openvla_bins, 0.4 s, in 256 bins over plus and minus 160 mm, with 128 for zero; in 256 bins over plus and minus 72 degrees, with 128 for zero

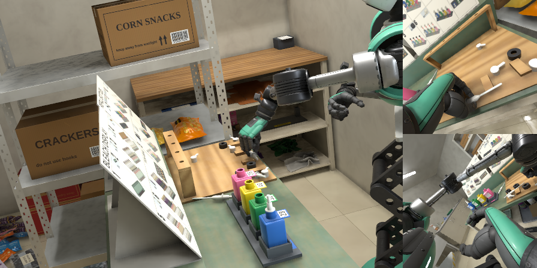R 480 -85 1515, 28 30 -91, -94 26 -20, 51, tips 15 14 124, 24 80 126, 6 80 125, -10 40 66, -21 39 60. L 181 67 1711, 16 91 37, 93 -27 26, 2, tips 15 -33 124, 17 -57 125, 6 -44 72, -10 -40 63, -21 -39 58. Base. Camera 707, -17 -92 -34

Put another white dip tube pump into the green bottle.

128 128 128 128 128 128 135 128 128 128 128 128 128 128 128 128 128 128 128 128 128 128 126 123 126 128 128 128 0 128 127 128 128 129 128 128 128 125 128 128 125 128 128 126 128 128 128
